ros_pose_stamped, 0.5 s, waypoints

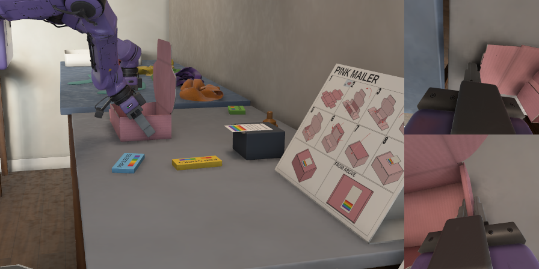R 514 -137 29, 57 -2 -82, -3 -100 0, 14. L 519 267 21, 0 0 -100, -2 -100 0, 0. Base. Camera 228 -1653 401, 28 93 -24, 96 -28 1
right_pose: {position: {x: 0.5144, y: -0.1367, z: 0.0290}, orientation: {x: 0.953, y: -0.013, z: 0.302, w: 0.004}}
right_gripper: {position: 0.0142}
left_pose: {position: {x: 0.5190, y: 0.2668, z: 0.0210}, orientation: {x: 1.000, y: -0.008, z: -0.002, w: 0.001}}
left_gripper: {position: 0.0000}
base: {forward: 0.0000, left: 0.0000, turn_left: 0.000}

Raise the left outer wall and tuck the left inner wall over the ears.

right_pose: {position: {x: 0.5166, y: -0.1375, z: 0.0233}, orientation: {x: 0.952, y: -0.013, z: 0.307, w: 0.004}}
right_gripper: {position: 0.0119}
left_pose: {position: {x: 0.5201, y: 0.2587, z: 0.0194}, orientation: {x: 1.000, y: -0.008, z: -0.001, w: 0.001}}
